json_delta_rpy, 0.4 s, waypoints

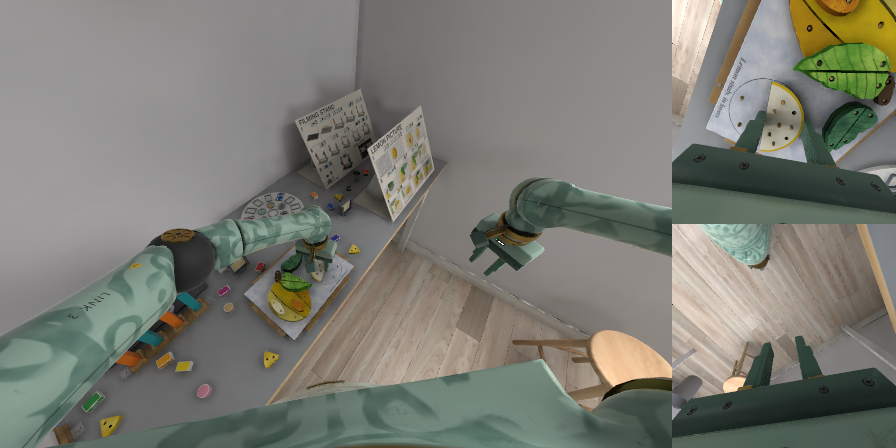R 334 -399 192, 0 -1 -100, 93 36 -1, 32. L 477 -4 35, 0 1 -100, 43 90 1, 49. Base. Head -8 50. Camera 113 -11 668, 64 -9 -77, -14 -99 0

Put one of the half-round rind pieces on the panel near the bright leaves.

{"right": {"position": {"x": -0.1, "y": 0.8, "z": -0.8}}, "left": {"position": {"x": -0.2, "y": 0.0, "z": -6.6}, "rotation": {"roll": -0.1, "pitch": 0.0, "yaw": 0.0}, "grip": 0.34}, "head": {"pan": -0.2, "tilt": 0.1}}
